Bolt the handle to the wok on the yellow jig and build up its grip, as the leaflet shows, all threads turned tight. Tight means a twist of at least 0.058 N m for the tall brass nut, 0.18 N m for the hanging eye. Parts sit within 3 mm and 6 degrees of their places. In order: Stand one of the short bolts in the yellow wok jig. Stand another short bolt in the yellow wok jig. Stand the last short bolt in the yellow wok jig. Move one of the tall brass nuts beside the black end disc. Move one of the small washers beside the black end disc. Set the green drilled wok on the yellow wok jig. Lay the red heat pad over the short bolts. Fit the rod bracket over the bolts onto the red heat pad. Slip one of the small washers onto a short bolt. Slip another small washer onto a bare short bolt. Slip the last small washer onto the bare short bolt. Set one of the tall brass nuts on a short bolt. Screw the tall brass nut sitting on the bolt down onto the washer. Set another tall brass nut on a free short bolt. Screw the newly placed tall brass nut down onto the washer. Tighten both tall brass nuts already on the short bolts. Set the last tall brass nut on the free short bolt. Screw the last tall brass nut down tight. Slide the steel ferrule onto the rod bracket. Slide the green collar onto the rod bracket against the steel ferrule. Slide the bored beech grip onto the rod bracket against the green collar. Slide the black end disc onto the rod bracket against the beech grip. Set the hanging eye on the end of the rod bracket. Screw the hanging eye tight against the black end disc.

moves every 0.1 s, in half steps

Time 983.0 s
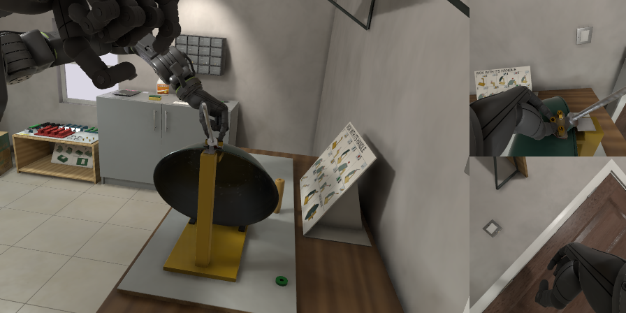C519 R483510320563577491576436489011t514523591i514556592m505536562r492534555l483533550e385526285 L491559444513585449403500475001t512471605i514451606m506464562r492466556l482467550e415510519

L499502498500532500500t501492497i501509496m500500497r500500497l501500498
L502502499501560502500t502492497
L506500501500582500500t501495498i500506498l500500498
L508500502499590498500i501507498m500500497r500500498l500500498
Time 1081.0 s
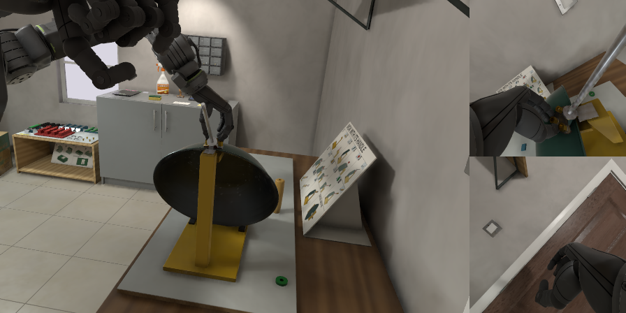C519 R483510320563577491576436489011t514523591i514556592m505536562r492534555l483533550e384526285 L491559443499600500402499480013t513474604i518448605m504449605r489448602l477446592e427496501

L497500499499542498500t499496500i500506500m500505500r500505500l500506500
L497500502499540498500t499496500m500506500e491526530
L497500502500528500500t499496500i500506500m500506500r500505500l500506500
L497500502500534500500t500499500i500503499r500505500l500506500
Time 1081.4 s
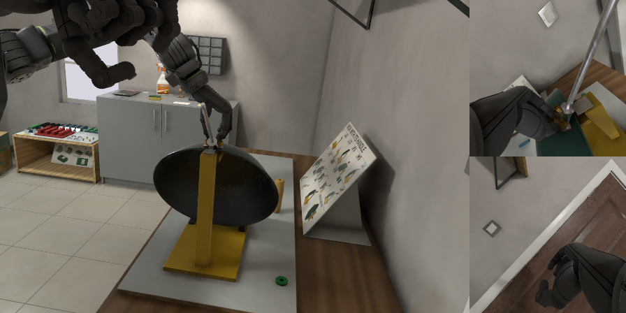C519 R483510320563577491576436489011t514523591i514556592m505536562r492534555l483533550e384526285 L491559443500600500400500501005t512471605i518452607m504455606r489454602l477453592e425499505

L498500501500552500500t501496499i499505498m500500499r500506500
L498500501500570500500t501492497i499507497m500500498
L498498501499572498500
L498498501499552498500t501492498i500508498m500501500r500503500l500502500
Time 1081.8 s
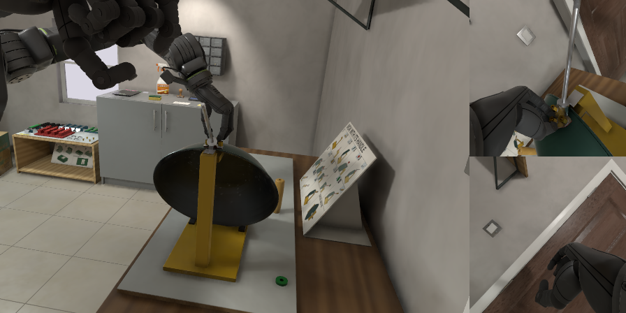C519 R483510320563577491576436489011t514523591i514556592m505536562r492534555l483533550e384526285 L491559443499600500407499538003t513470604i517452606m504456604r489459602l477457592e423503510

L498498501499528498500t501493498
Lt500496499i500506498
hold
Lt501496499
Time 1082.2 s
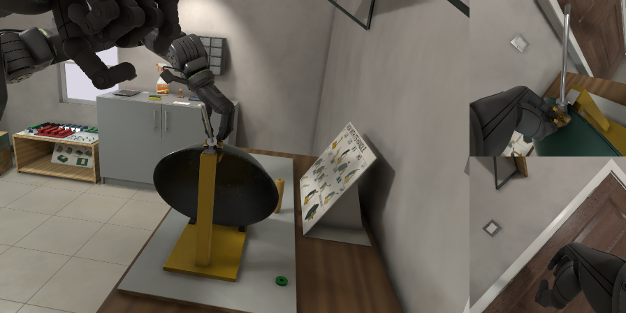C519 R483510320563577491576436489011t514523591i514556592m505536562r492534555l483533550e384526285 L491559443500600500410500545003t512470604i518453606m504457605r489461602l477459592e422505511

hold
hold
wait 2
L496498501
hold
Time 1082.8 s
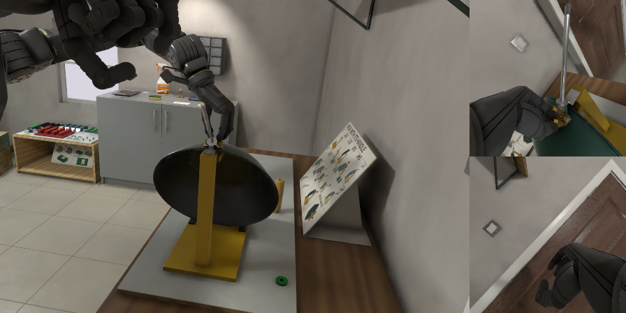C519 R483510320563577491576436489011t514523591i514556592m505536562r492534555l483533550e384526285 L491559443500600500410500544003t512470604i518452606m504457605r489461602l477459592e422505511

hold
Lt501497499i499504499
L497496502t500499500i500502500
L497492502t500501500i500499500m500499500r500499500l500499500
L497488502t500502500m500498500r500498500l500498500
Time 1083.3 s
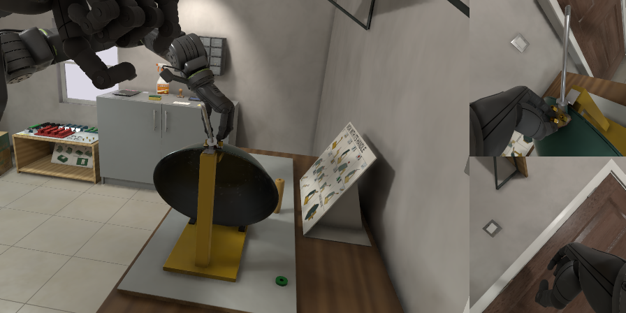C519 R483510320563577491576436489011t514523591i514556592m505536562r492534555l483533550e384526285 L491558444500600500410500544005t512471605i518451607m504456605r489460602l477459592e422504512

L497486502500496500500t500502500i500499499m500497500r500497500l500497500
L497486502500486500500t500503500i500498499m500497500r500497500l500497500
L497488502500456500500t500503500i500497499m500497500r500497500l500497500
L497492499501426502500t500501500i500497500m500497500r500497500l500497500
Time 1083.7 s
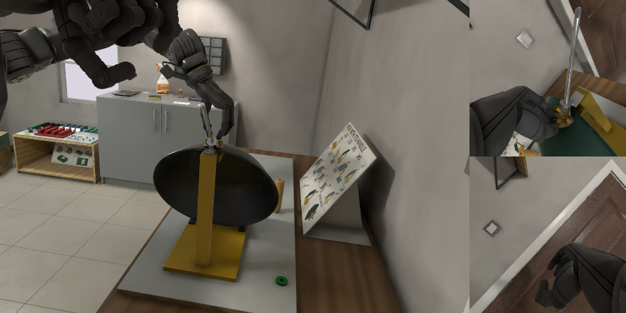C519 R483510320563577491576436489011t514523591i514556592m505536562r492534555l483533550e384526285 L491556444499600500405500531011t512474604i518448605m504453605r489457602l477455592e422503511

L496496498500402500500m500496500r500492500l500494500e528460445
L496500498502394499500i499500500m500496501r500492500l500494500
L497504499502404499500i500501500r500493500l500495500
L497506499502424499500l500495500e529472440
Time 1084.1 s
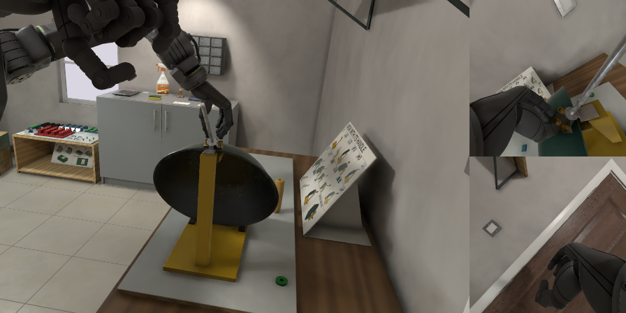C519 R483510320563577491576436489011t514523591i514556592m505536562r492534555l483533550e384526285 L491557443499600499403499475013t512474604i518448606m504449605r489449602l477449592e426497502

L497510502502452499500e519476453
L497512502e509480470
Le505490482
Lt501500500
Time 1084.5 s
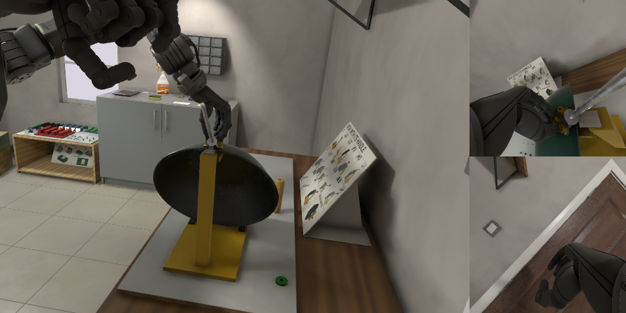C519 R483510320563577491576436489011t514523591i514556592m505536562r492534555l483533550e384526285 L491558444500600500408500460012t511473604i518448606m504448605r489448602l477446592e428494496

hold
Lt502501501
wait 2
Lt502495500i500506500m500505500r500505500l500506500
L497502499t501494500
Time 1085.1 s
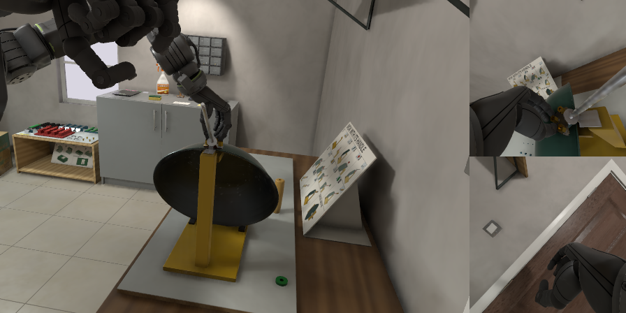C519 R483510320563577491576436489011t514523591i514556592m505536562r492534555l483533550e384526285 L491558444500600500408500460012t512473605i518448606m504449605r489448602l477446592e428494496

Lt501494500i500507500m500506500r500505500l500506500
L497502499500504500500t501500500i499502499m500506500r500505500l501506500
L498500501500524500500t501496498i499506498m500501499r500507500l501507500
L498500501500548500500t501491497i499508497m500500499
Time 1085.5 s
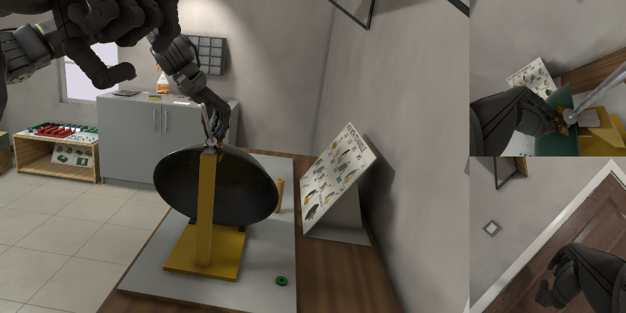C519 R483510320563577491576436489011t514523591i514556592m505536562r492534555l483533550e384526285 L491559443500600500408500462004t512470605i518450607m504456606r489454602l477454592e428494497

L498500501500564500500t502489497i499509497m500500499
L498500501499572498500e479540555
L498500501499574498500t502491497
L498500501499574498500
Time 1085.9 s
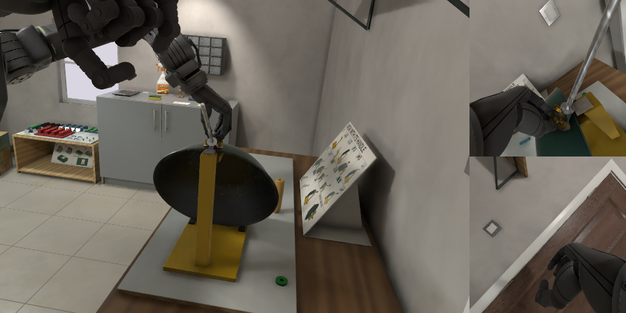C519 R483510320563577491576436489011t514523591i514556592m505536562r492534555l483533550e384526285 L491559443500600500400500503002t511468604i517450607m504456605r489459602l477458592e425499506

L498498501500574500500
L498498501500570500500
L498498501499550498500
hold
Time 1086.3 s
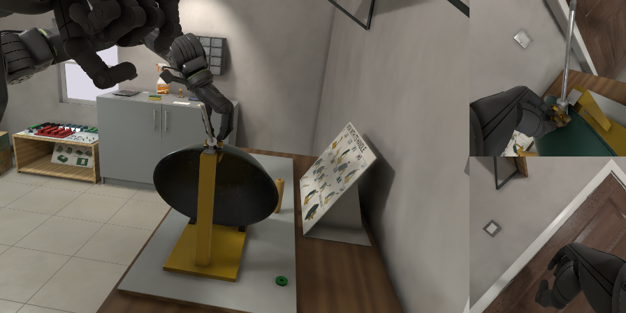C519 R483510320563577491576436489011t514523591i514556592m505536562r492534555l483533550e384526285 L491559444500600501408499538002t511467604i517450607m504456604r489459602l477458592e422504511

Lt503494498m500499500
Lt503495499i500509498
Lt502496499i500508498
Lt502494498
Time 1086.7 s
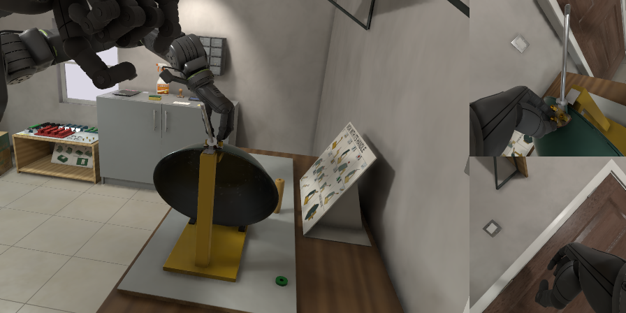C519 R483510320563577491576436489011t514523591i514556592m505536562r492534555l483533550e384526285 L491559444501600500411501545003t511469605i517451607m504455604r489459602l477458592e422505512

Lt502492498i500509497
hold
Lt502491498
Lt502493498i499508498
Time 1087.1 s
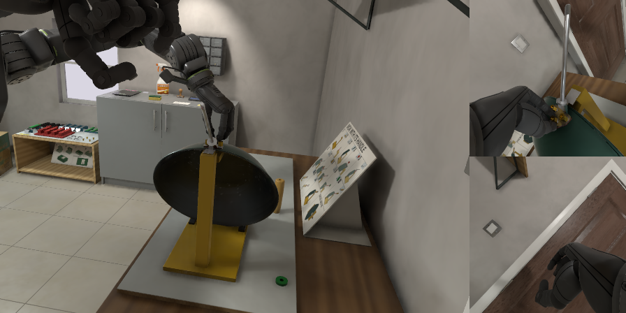C519 R483510320563577491576436489011t514523591i514556592m505536562r492534555l483533550e384526285 L491559444500600500411501545002t511468605i518451607m504455604r489459602l477458592e422505512

Lt501497499i500503499
L497498499501500502500t500501500i500499500
L498494501t500502500m500499500r500499500l500499500
L497490502t500502500i500498500m500497500r500497500l500497500
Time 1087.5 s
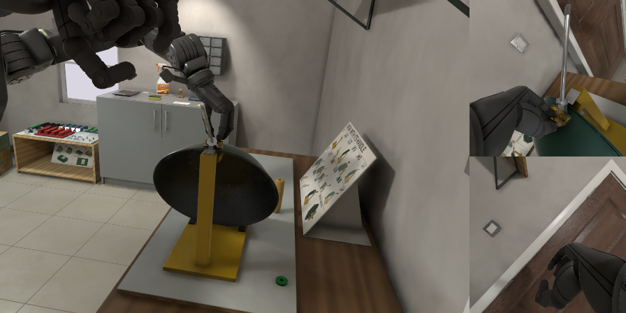C519 R483510320563577491576436489011t514523591i514556592m505536562r492534555l483533550e384526285 L491559444500600500410500545004t510469605i518450607m504455604r489459602l477458592e422504511

L497486502500496500500t501503500i500497500m500496500r500496500
L497484502500490500500t501505500i500495499m500495500r500494500l500495500
L497488499500462500500t501503500r500492500l500490500e506478484
L497492499500430500500i500498499m500497501r500492500l499491500e515466468
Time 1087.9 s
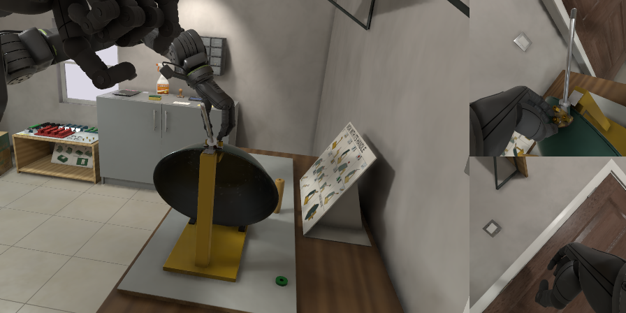C519 R483510320563577491576436489011t514523591i514556592m505536562r492534555l483533550e384526285 L491557444500600500409500541012t511473605i518447606m504451604r489454602l477454592e422503511

L496496498500404500500t501500500i500501500l500493500e526460452
L496498498502394499500i500502500
L497502499501402497500i500502500
L498506501501420497500e532478440
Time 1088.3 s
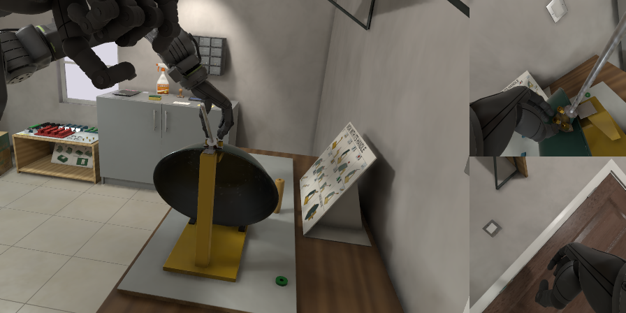C519 R483510320563577491576436489011t514523591i514556592m505536562r492534555l483533550e384526285 L491556444499600500401499490013t512474605i518447606m504449605r489448602l477446592e426497502

L497510502502448499500
L497512502500472500500
hold
L497506502t501500500
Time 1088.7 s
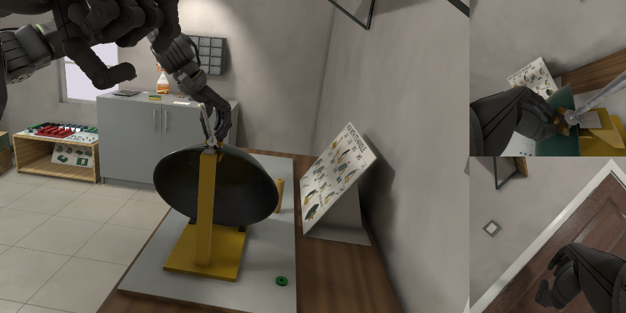C519 R483510320563577491576436489011t514523591i514556592m505536562r492534555l483533550e384526285 L491558444500600500408500460012t511473604i518447606m504448605r489447602l477446592e429496497

hold
hold
Lt502501500
hold
Lt501496500i500506500m500505500r500504500l500505500
